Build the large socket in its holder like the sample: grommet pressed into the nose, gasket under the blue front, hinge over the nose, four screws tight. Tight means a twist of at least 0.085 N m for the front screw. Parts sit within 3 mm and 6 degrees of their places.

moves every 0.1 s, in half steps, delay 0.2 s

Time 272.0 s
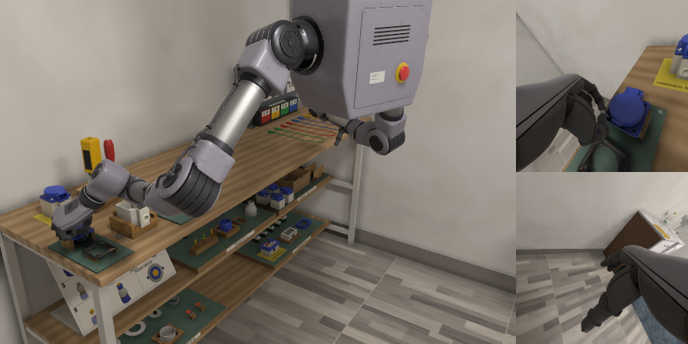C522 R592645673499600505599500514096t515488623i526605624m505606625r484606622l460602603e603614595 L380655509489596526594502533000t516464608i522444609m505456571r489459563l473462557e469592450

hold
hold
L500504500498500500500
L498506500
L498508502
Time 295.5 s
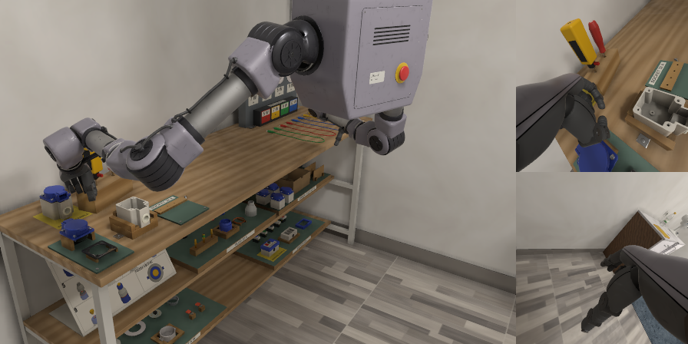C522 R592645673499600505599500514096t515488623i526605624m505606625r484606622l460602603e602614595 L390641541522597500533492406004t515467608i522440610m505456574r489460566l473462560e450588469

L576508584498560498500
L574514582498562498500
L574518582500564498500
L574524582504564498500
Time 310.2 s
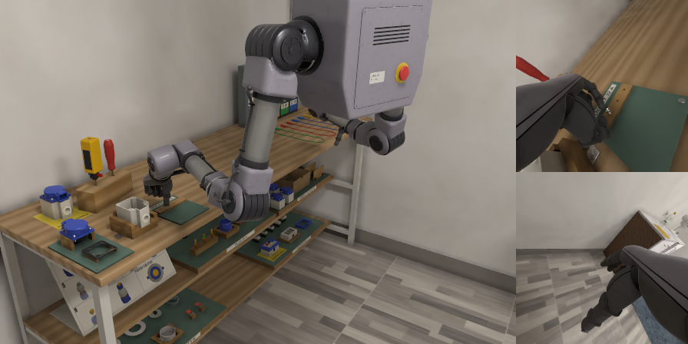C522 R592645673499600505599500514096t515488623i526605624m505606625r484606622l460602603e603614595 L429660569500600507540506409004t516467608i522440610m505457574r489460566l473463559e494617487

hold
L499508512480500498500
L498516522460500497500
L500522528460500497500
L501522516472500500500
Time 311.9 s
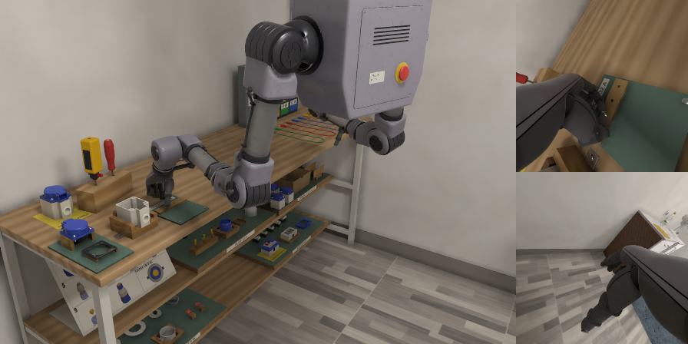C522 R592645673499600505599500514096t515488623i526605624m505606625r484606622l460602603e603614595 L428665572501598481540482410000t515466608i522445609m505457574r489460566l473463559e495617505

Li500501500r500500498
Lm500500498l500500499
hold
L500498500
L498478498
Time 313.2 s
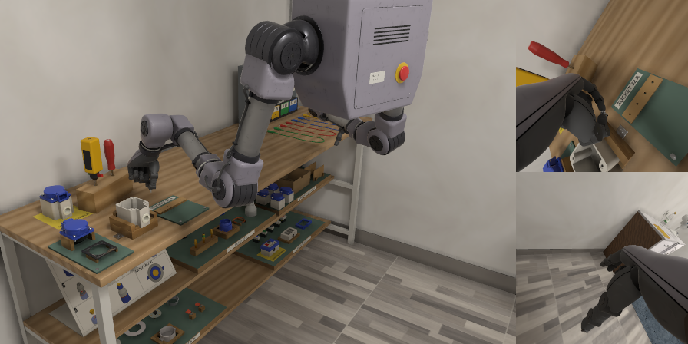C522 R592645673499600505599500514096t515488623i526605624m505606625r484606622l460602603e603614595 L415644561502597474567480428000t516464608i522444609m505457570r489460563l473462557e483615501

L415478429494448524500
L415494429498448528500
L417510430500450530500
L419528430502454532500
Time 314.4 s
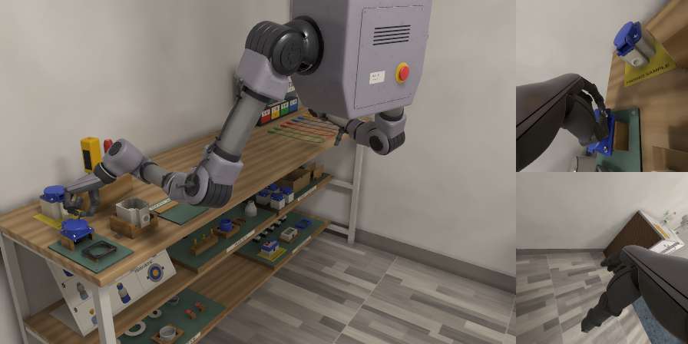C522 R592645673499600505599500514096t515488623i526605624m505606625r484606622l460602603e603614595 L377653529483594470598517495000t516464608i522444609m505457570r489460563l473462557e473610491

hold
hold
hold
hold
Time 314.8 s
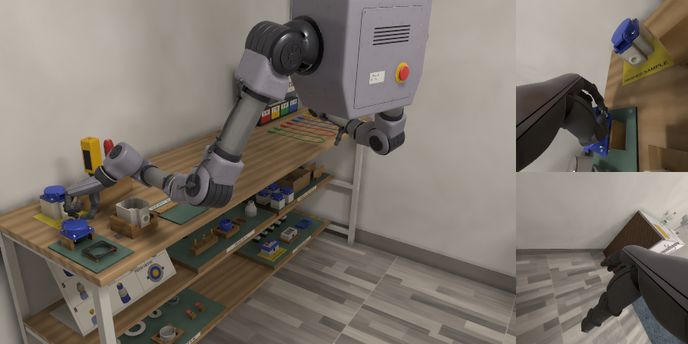C522 R592645673499600505599500514096t515488623i526605624m505606625r484606622l460602603e603614595 L377654529483594470599517495000t516464608i522444609m505457570r489460563l473462557e473610491

hold
L500504496500502500500
L500506494
L500508494
L500508496
L500510498
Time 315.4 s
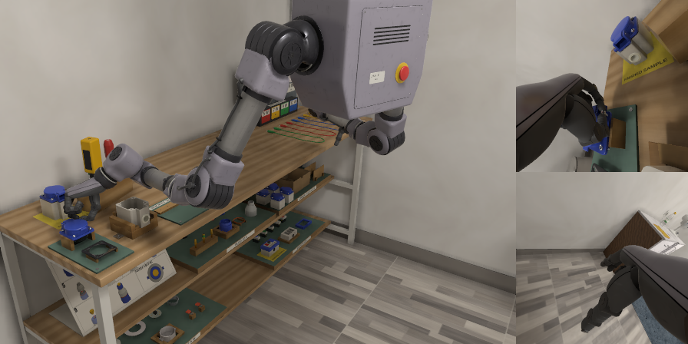C522 R592645673499600505599500514096t515488623i526605624m505606625r484606622l460602603e603614595 L377655528483594470598516494000t516464608i522444609m505457570r489460563l473462557e473610490

L500508498
hold
hold
Lt500499500
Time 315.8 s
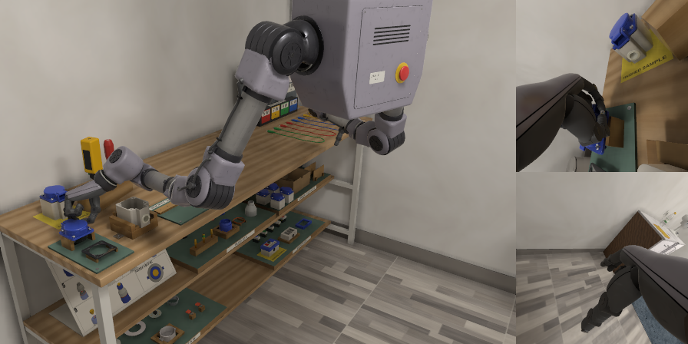C522 R592645673499600505599500514096t515488623i526605624m505606625r484606622l460602603e603614595 L377656527483594470598517494000t516464608i522444609m505457570r489460563l473462557e473611490

Lt500499500
Lt500501500i500499500
hold
Lt500502500i500499500
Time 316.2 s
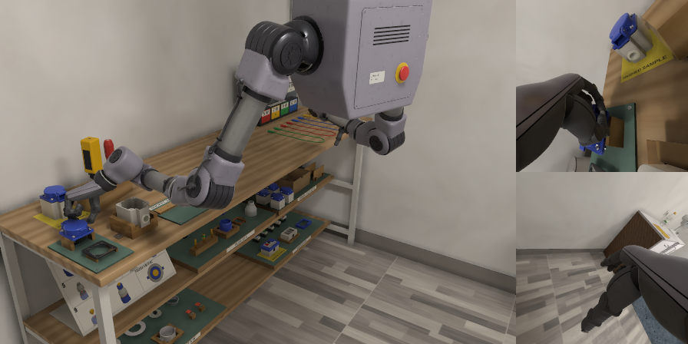C522 R592645673499600505599500514096t515488623i526605624m505606625r484606622l460602603e603614595 L377656527483594470598517494000t516464608i522444609m505457570r489460563l473462557e473611490

Li500498500
Lt500502500
hold
hold
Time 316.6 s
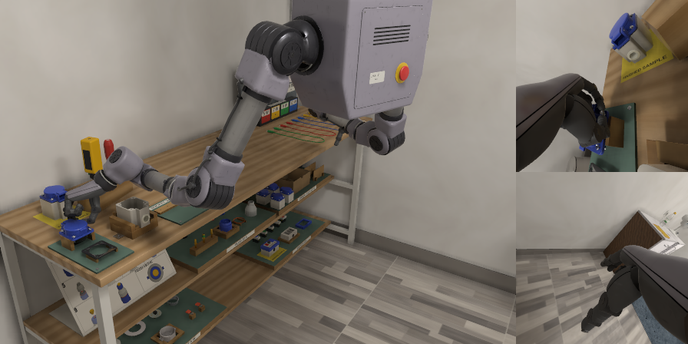C522 R592645673499600505599500514096t515488623i526605624m505606625r484606622l460602603e603614595 L377656527483594470598517494002t516466608i522442609m505457570r489460563l473462557e473611490

hold
L502486504
L504470506
L503458508i500499500m500500502r500500501l500500501
L504456506m500500503r500500502l500500502
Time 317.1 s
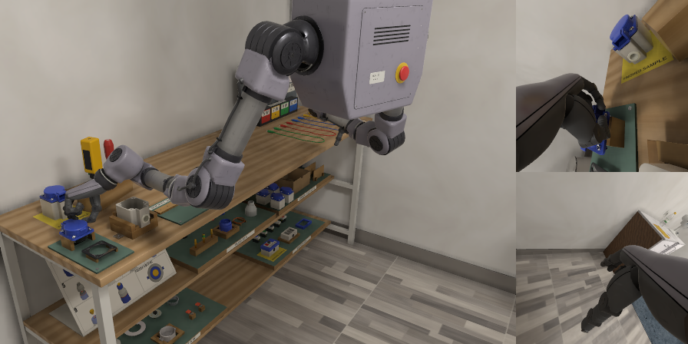C522 R592645673499600505599500514096t515488623i526605624m505606625r484606622l460602603e603614595 L377654528483594470598517494004t516467608i522441609m505457570r489460563l473462557e473610490

L502460504i500499500m500500503
L500470500m500500502r500500502l500500502
L500484500
L500494500
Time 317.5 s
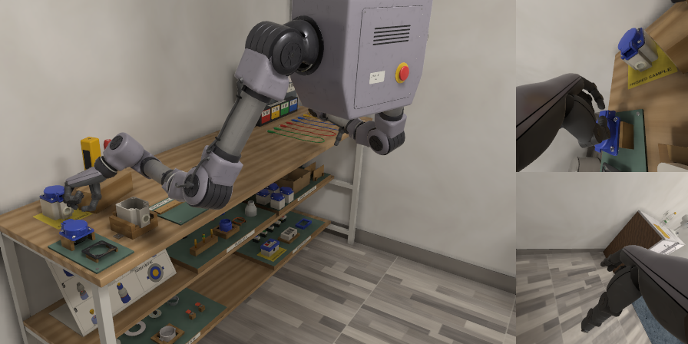C522 R592645673499600505599500514096t515488623i526605624m505606625r484606622l460602603e603614595 L377646529482594470598517494004t515468608i522440609m505457573r489460565l473462559e472610488

hold
hold
B499500501
B491497505
B477493513
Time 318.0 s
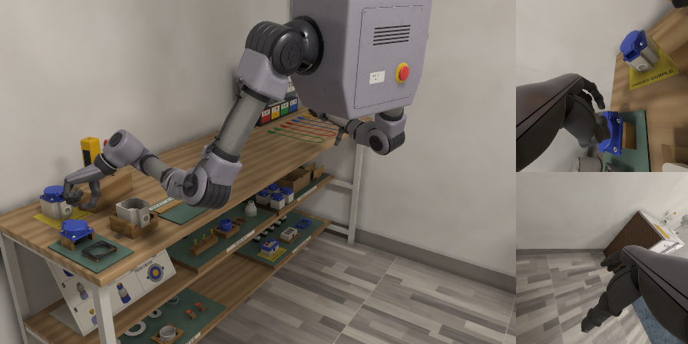C522 R592645673499600505599500514096t515488623i526605624m505606625r484606622l460602603e603614595 L377645529483594470598517494004t516468608i522440609m505457574r489460566l473462559e472610488

B466489519
B465490520
B477493513
hold
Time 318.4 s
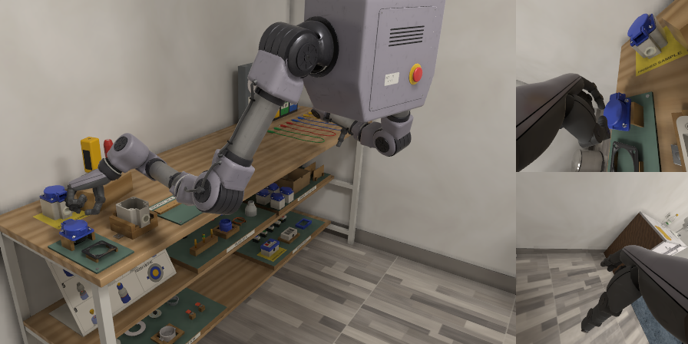C522 R596645667499600505598500518096t515488623i526605624m505606625r484606622l460602603e609614590 L388646513484594469599516499004t516468608i522440609m505457574r489460566l473462559e483610478

hold
hold
hold
hold
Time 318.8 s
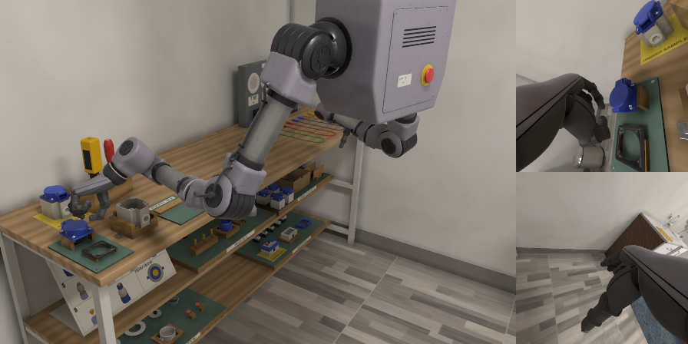C522 R595645667499600505598500519096t515488623i526605624m505606625r484606622l460602603e610614589 L389645512484594469599517500004t516468608i522440609m505457574r489460566l473462559e485610476

hold
hold
L507508492508508495500
L515518483519516489500
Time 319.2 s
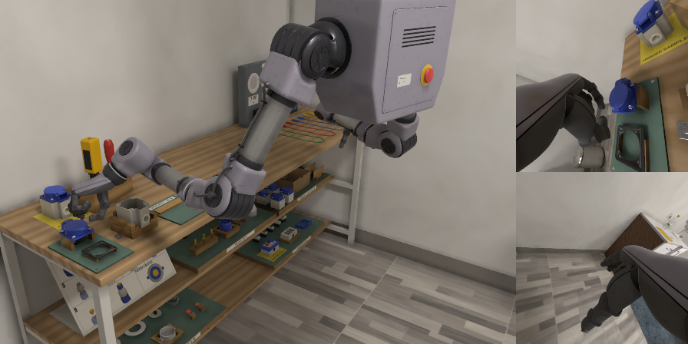C522 R595645666499600505598500519096t515488623i526605624m505606625r484606622l460602603e610614589 L389645511484594469599517500004t516468608i522440609m505457574r489460566l473462559e485610476

L525528468531526484500
L531534462542530479500
L535538461548530476500
L535538465550524474500
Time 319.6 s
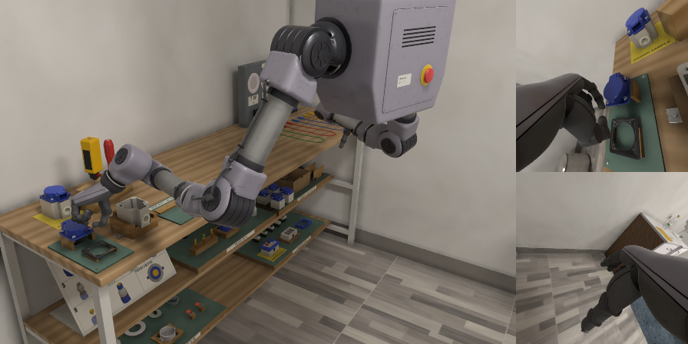C522 R595645666499600505598500519096t515488623i526605624m505606625r484606622l460602603e610614589 L394650507491599490599508486004t516468608i522440609m505457574r489460566l473462559e485604455

L532536468548518476500
L526530472542512477500
L518522477533506482500
L513516483525502488500
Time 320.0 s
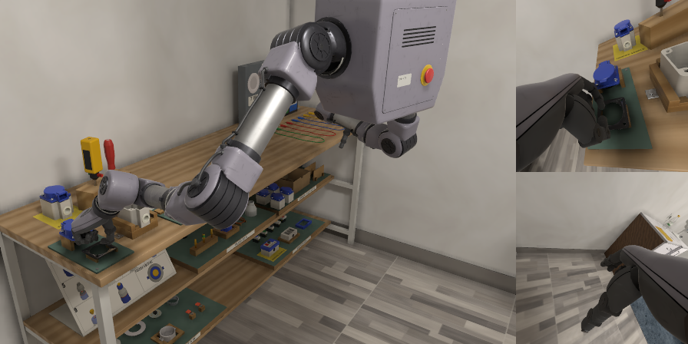C522 R595645666499600505598500519096t515488623i526605624m505606625r484606622l460602603e610614589 L401658502508597521596498474004t516468608i522440609m505457574r489460566l473462559e482588435

L507508490513500493500
hold
L500500500
hold
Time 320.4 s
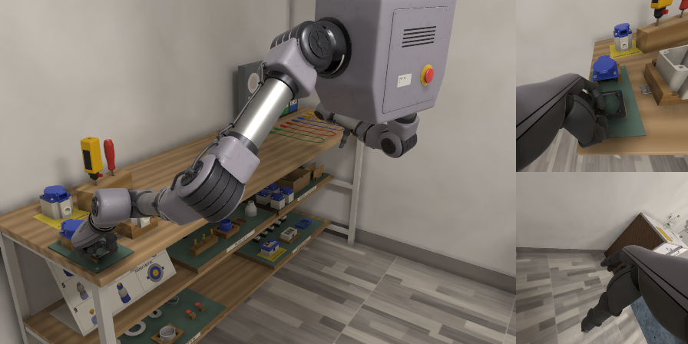C522 R595645666499600505598500519096t515488623i526605624m505606625r484606622l460602603e610614589 L403660500514594532596495472004t516468608i522440609m505457574r489460566l473462559e481584431

hold
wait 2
L502512504t500502500i500498500
L503526508500502500500
L505532510
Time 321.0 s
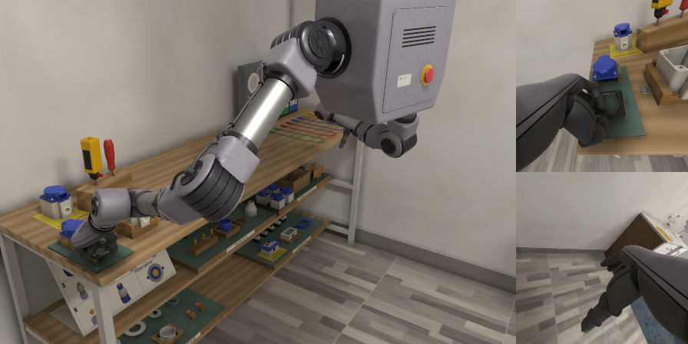C522 R595645666499600505598500519096t515488623i526605624m505606625r484606622l460602603e610614589 L403660500514594532596495472005t516468608i522440609m505457574r489460566l473462559e481585432

L505528510
hold
L500506502
hold
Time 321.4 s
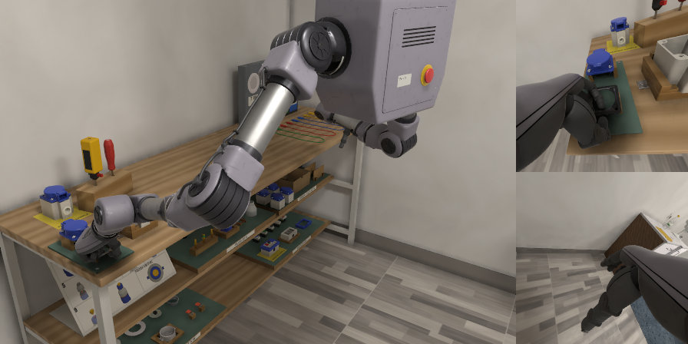C522 R595645666499600505598500519096t515488623i526605624m505606625r484606622l460602603e610614589 L404666502514594532596495472007t515469608i522438609m505457574r489460566l473462559e484590436

hold
Lt500497500i500501500
Lt500494500i500505500
hold
L500498500i500505500
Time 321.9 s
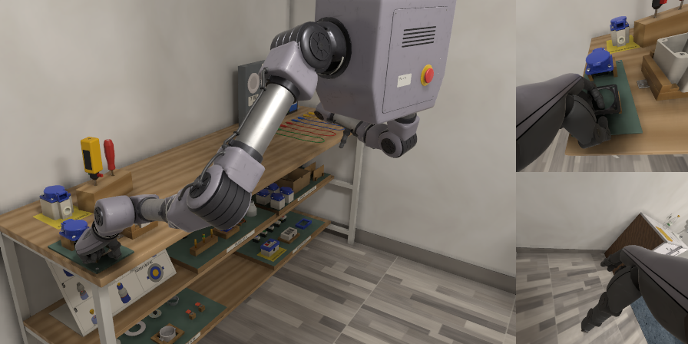C522 R595645666499600505598500519096t515488623i526605624m505606625r484606622l460602603e610614589 L404666502514594532596495472004t516467608i522440609m505457574r489460566l473462559e484591436

Lt500498500i500505500
Lt500498500i500505500
Lt500497500i500505500
Lt500500499i500501499
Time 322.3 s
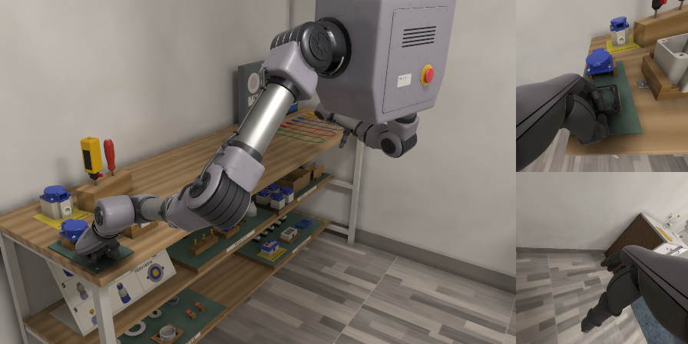C522 R595645666499600505598500519096t515488623i526605624m505606625r484606622l460602603e610614589 L404665502514594532596495472000t515463608i521446610m505457574r489460566l473462559e484590436

Lm500500498r500500499l500500499
Lr500500498l500500498
Lt501498499i500502499m500500497r500500497
Ll500500498
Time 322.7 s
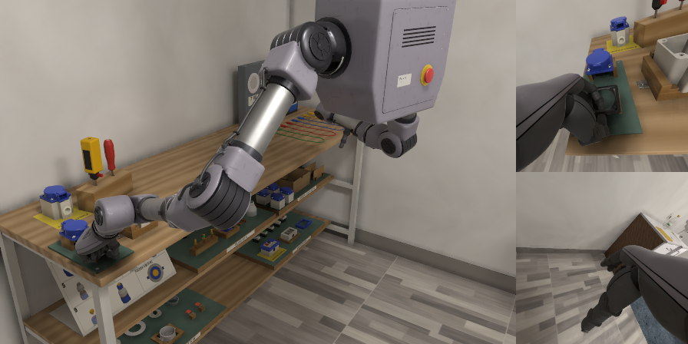C522 R595645666499600505598500519096t515488623i526605624m505606625r484606622l460602603e610614589 L404665502514594532596495472000t515464608i521446609m505457572r489460565l473462559e484590436

hold
L500496500t500498500
L500478500
L502458504500496500500
L508440527496478496500
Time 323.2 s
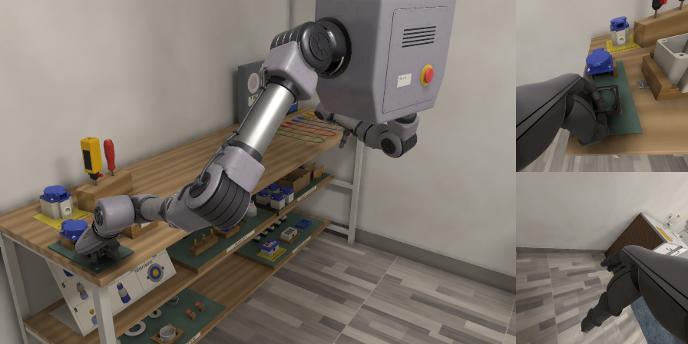C522 R595645666499600505598500519096t515488623i526605624m505606625r484606622l460602603e610614589 L404665502514594532596495472000t515463608i521447609m505457571r489460563l473462557e483589435

L514434549493456489500
L519438570493440489500
L518448574493434489500
L520456576493428491500
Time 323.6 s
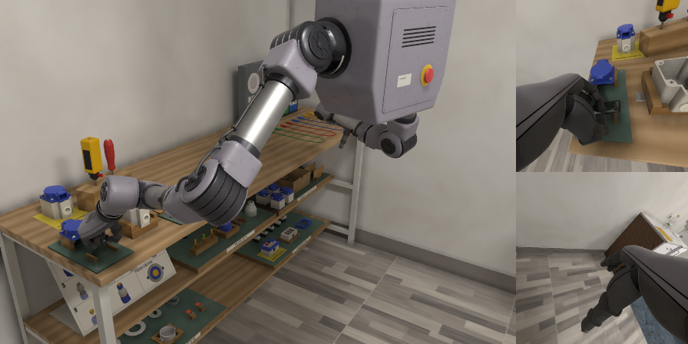C522 R595645666499600505598500519096t515488623i526605624m505606625r484606622l460602603e610614589 L405653508512594531599490492000t515462608i521448609m505457571r489460563l473462557e483591436

L520462576492426493500
L520472574494428496500
L522476574496428498500
L522482576496428502500
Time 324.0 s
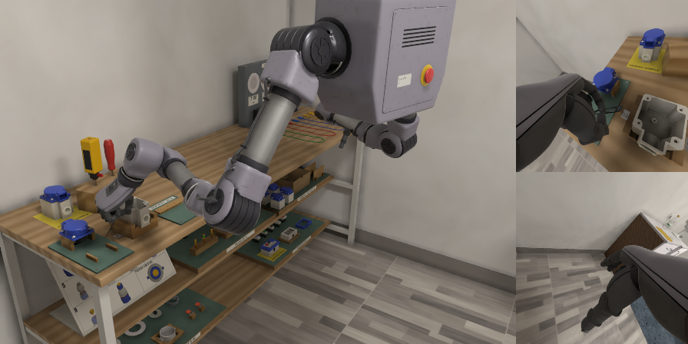C522 R595645666499600505598500519096t515488623i526605624m505606625r484606622l460602603e610614589 L409644523501595531590486541000t515462608i521448609m505457571r489460563l473462557e491610466

L522486576496430506500
L524492578495430510500
L522498574495434512500
L521508566495440514500
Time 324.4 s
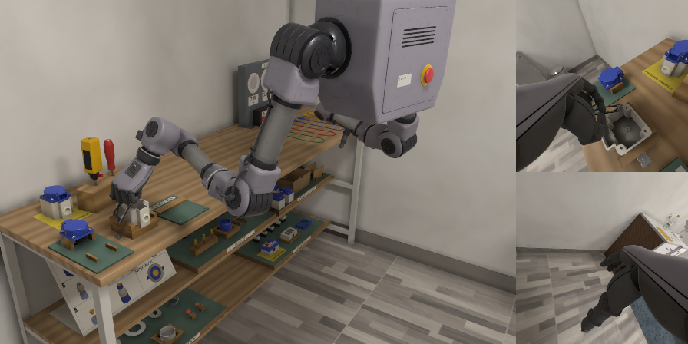C522 R595645667499600505598500519096t515488623i526605624m505606625r484606622l460602603e610614589 L412640537484595525559489580000t515462608i521448609m505457571r489460563l473462557e498614500

L516516551497452512500
L510528531497470508500
L503532512
L500524502
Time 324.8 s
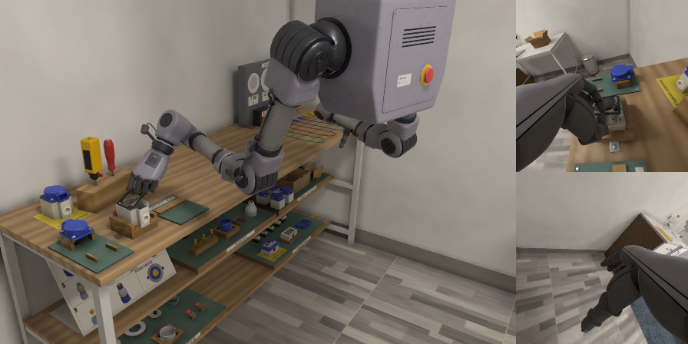C522 R595645667499600505598500519096t515488623i526605624m505606625r484606622l460602603e610614589 L416642549468594513525495597000t515462608i521447609m505457571r489460563l473462557e500610517

hold
hold
hold
hold
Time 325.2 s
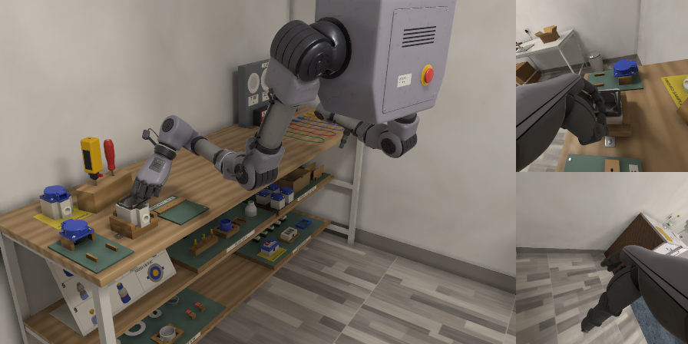C522 R595645666499600505598500519096t515488623i526605624m505606625r484606622l460602603e610614589 L416646549467594512522496597000t515462608i521447609m505457571r489460563l473462557e500610518

L500506498502494502500
L498510498502490504500
L498512500502492502500
L500512500
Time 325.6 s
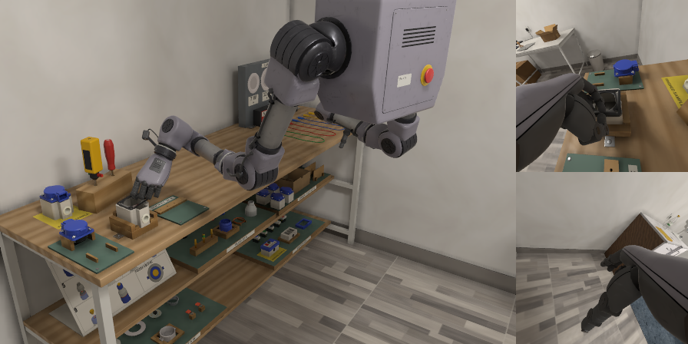C522 R595645666499600505598500519096t515488623i526605624m505606625r484606622l460602603e610614589 L416647549465593511519495598000t515462608i521447609m505457571r489460563l473462557e500610518

L500508500
hold
hold
L500500500
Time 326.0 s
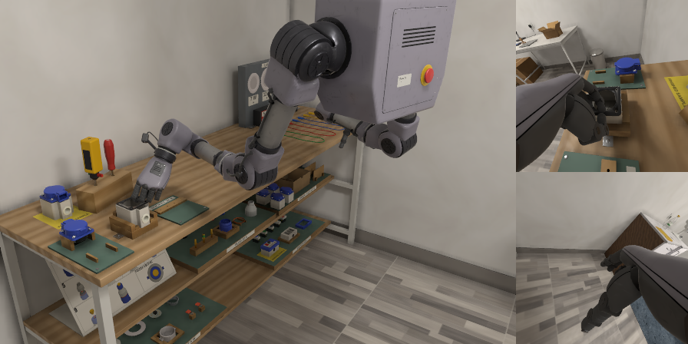C522 R595645666499600505598500519096t515488623i526605624m505606625r484606622l460602603e610614589 L415649549465593511518495598000t515462608i521447609m505457571r489460563l473462557e499610518

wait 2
Lt500501500i500499500
hold
Lt500502500i500498500
Li500498500
Lt500504500i500495500m500500501r500500501l500500501
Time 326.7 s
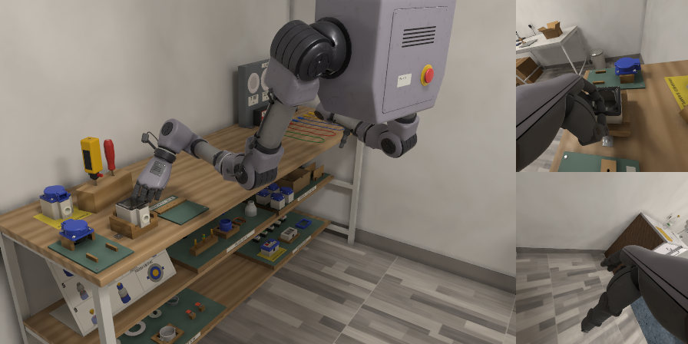C522 R595645666499600505598500519096t515488623i526605624m505606625r484606622l460602603e610614589 L415649549465593511518495598000t515463608i521446609m505457571r489460563l473462557e499610518

Li500494500m500500502r500500502l500500502
Lm500500503r500500503
Ll500500502
hold
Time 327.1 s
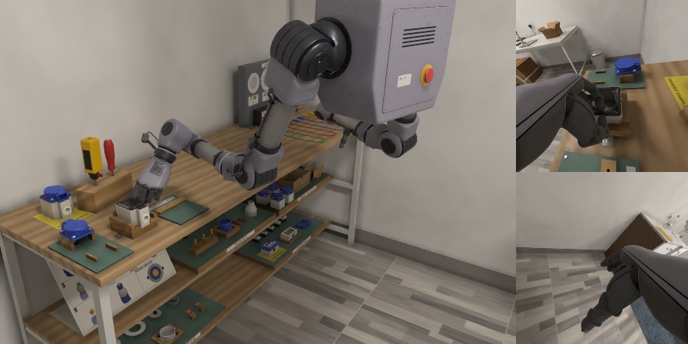C522 R595645666499600505598500519096t515488623i526605624m505606625r484606622l460602603e610614589 L415649549465593511518495598004t515467608i522440609m505457572r489460564l473462558e499610518

Lm500500501
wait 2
L496478498
L489458491498504498500
L460462469493514491500
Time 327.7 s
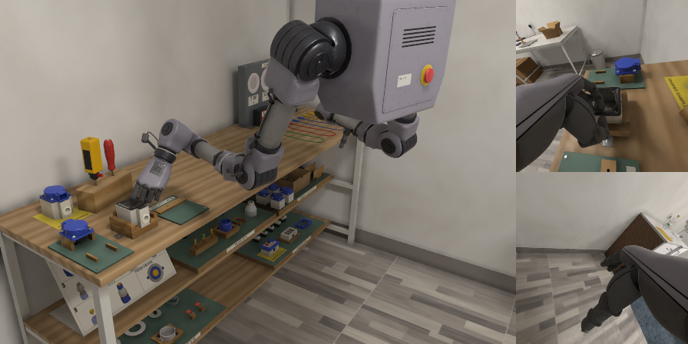C522 R595645666499600505598500519096t515488623i526605624m505606625r484606622l460602603e610614589 L415647549465593511518495598004t515467608i522440609m505457574r489460566l473462559e499610518

L430482447487526483500
L409494431484532479500
L405496429484532477500
L411500429486530477500
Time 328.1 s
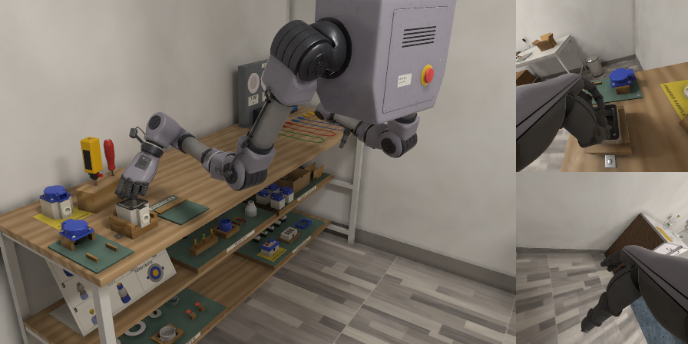C522 R595645666499600505598500519096t515488623i526605624m505606625r484606622l460602603e610614589 L404643540476597508532500595004t515467608i522440609m505457574r489460566l473462559e488608512

L415500433490528479500
L421500436491524481500
L432498447493518485500
L449498460495514488500
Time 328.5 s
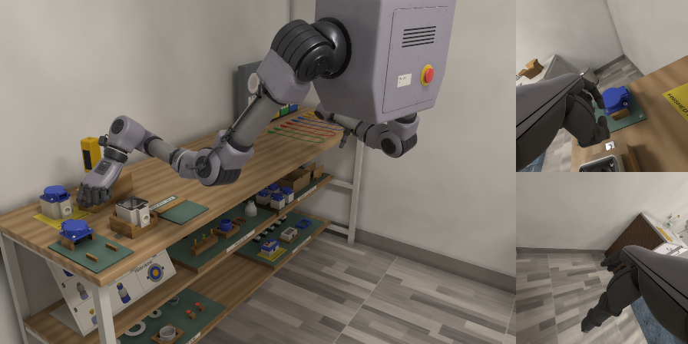C522 R595645666499600505598500519096t515488623i526605624m505606625r484606622l460602603e610614589 L387643526493600503550501586004t515467608i522440609m505457574r489460566l473462559e474601505

L466500473497510492500
L481500487
hold
L500500500
